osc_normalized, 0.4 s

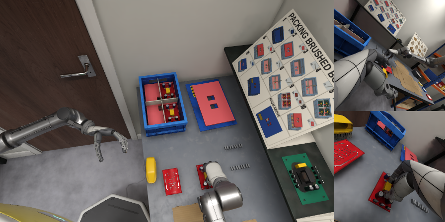R 414 -429 820, 4 -1 -100, 92 40 3, 14, tips 15 29 135, 16 72 136, 7 47 80, -11 43 71. L 370 -23 953, -78 -59 -21, -60 80 0, 81, tips 11 -2 134, 24 -100 135, 6 -99 135, -11 -100 132. Base. Camera 187 -297 1766, 47 12 -88, 25 -97 0

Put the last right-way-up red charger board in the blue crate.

[-0.001, -0.001, 0.062, 0.000, 0.000, 0.000, 1.00, 0.007, 0.069, -0.027, 0.007, -0.065, -0.021, 0.001, 0.001, -0.029, 0.000, 0.001, -0.029, 0.000, 0.000, 0.000, 0.000, 0.000, 0.000, -0.57, 0.000, 0.000, 0.000, 0.000, 0.000, 0.000, 0.000, 0.000, 0.000, 0.000, 0.000, 0.000, 0.000, 0.000, 0.000]
